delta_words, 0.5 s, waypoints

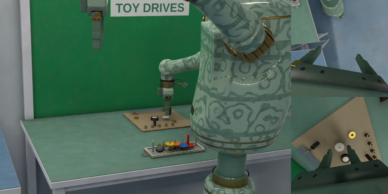R 121 700 2232, 0 100 -1, 9 -1 -100, 46. L -120 214 1284, 0 100 0, 4 0 -100, 110. Base. Camera 1550, 1 27 96, 100 -3 0

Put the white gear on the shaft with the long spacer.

R left 1 down 25 near 1 tipaway 0 B500500500
